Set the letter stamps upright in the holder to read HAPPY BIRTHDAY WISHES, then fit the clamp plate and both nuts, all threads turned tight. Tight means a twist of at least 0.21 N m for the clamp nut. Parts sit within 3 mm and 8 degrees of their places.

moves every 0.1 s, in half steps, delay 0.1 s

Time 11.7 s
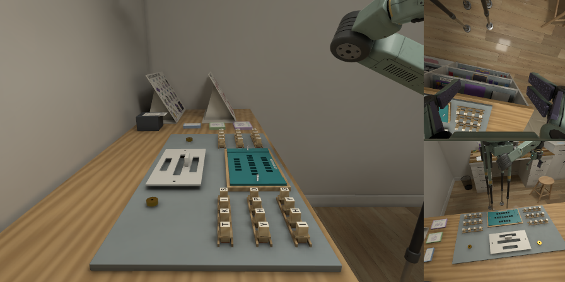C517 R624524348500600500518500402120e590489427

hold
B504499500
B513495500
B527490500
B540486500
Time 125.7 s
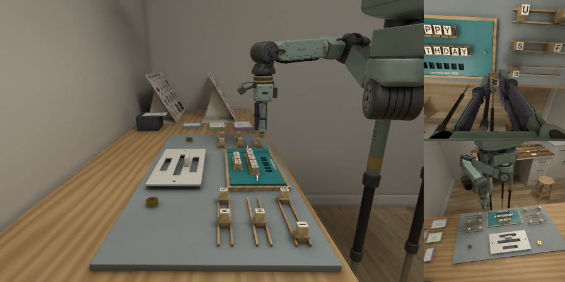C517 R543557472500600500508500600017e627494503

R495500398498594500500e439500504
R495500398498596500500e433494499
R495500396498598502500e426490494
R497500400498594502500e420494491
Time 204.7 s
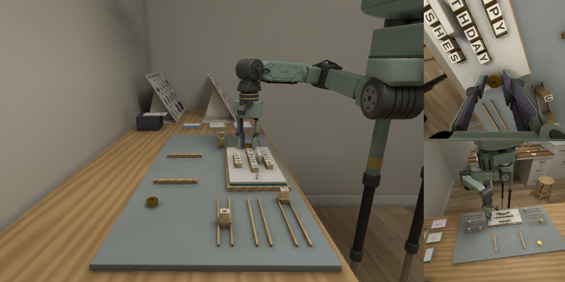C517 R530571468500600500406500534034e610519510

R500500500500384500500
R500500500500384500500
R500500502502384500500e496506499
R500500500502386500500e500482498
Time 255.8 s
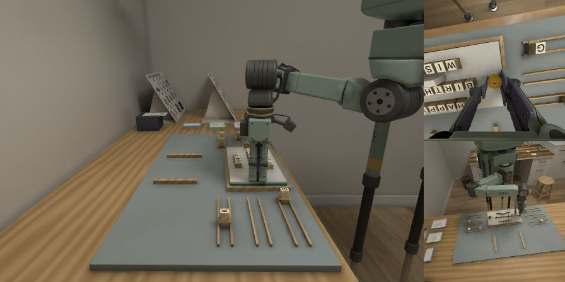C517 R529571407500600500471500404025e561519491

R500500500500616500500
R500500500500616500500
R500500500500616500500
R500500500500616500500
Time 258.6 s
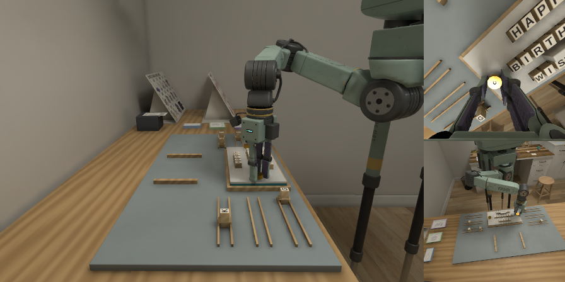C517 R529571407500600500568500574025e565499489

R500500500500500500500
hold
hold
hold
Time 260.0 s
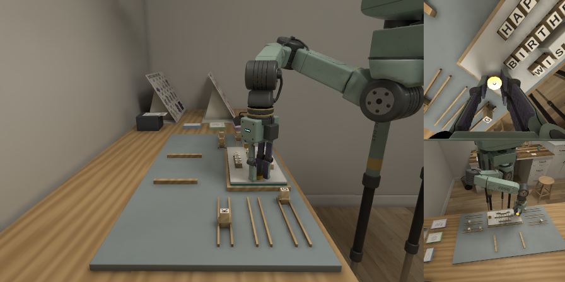C517 R529571407500600501578500562027e565497489

hold
R500498500
R500490500e501508506
R502476500e501516508
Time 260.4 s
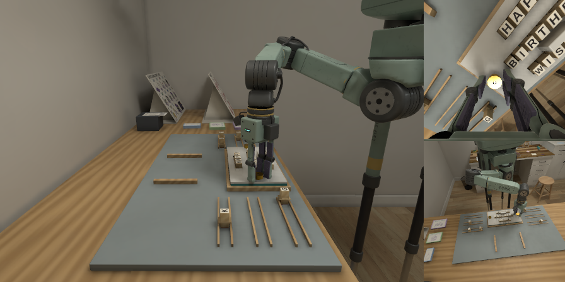C517 R529571407500600501579500562035e565497488

R508452499500496500500e503516509
R519430495500488500535e509496506
R545418487500474500500e514480502
R568416481500462500500
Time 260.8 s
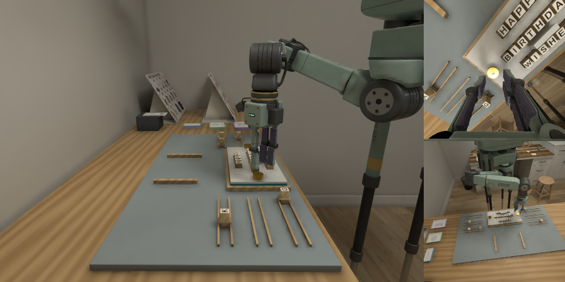C517 R532560406499600500575500566036e566498490

R583424479500454498500
R589438478500450498500
R587462478500450498500
R577486478500454498500
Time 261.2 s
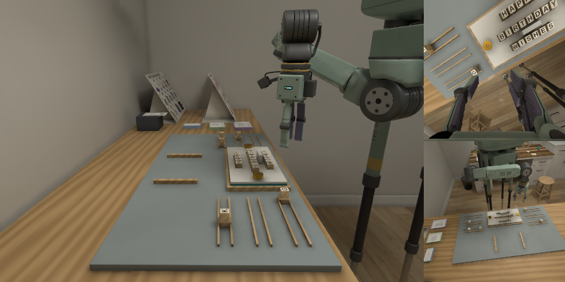C517 R548545402499600500550501587067e569494490

R558498483500466498500
R534500491500480498500
R515500496500490498500
hold
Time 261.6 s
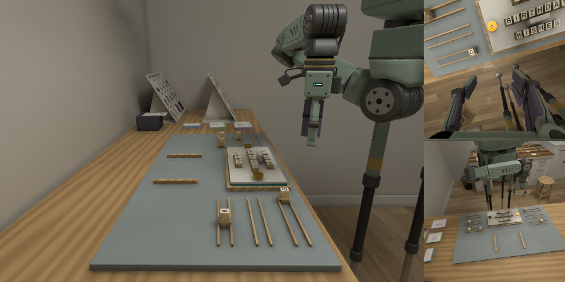C517 R559544399499600500531500595070e567494489

hold
hold
hold
hold
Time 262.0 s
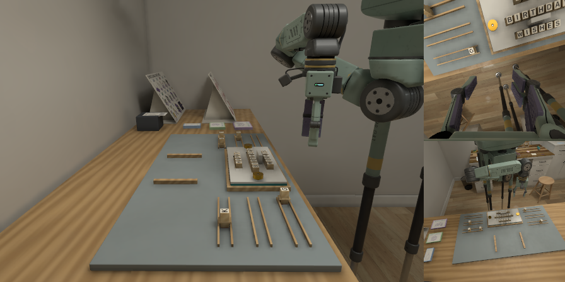C517 R559544399499600500530500595070e567494488

hold
hold
hold
hold
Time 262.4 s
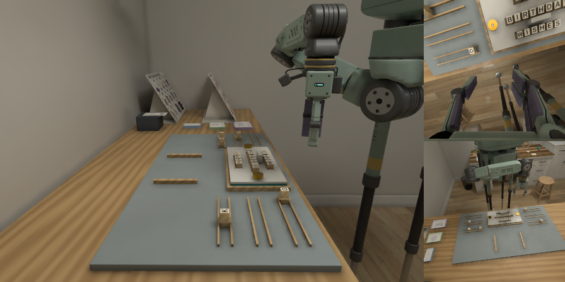C517 R559544399500600500530500595070e567494488

hold
hold
hold
hold
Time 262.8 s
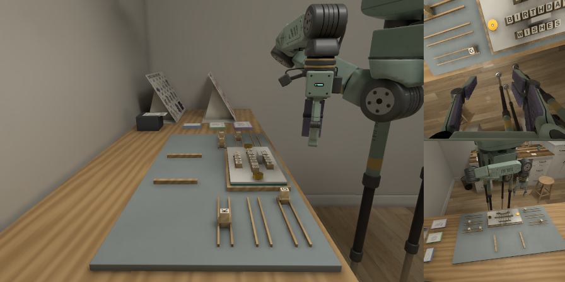C517 R559544399500600500530500595070e567494488

done
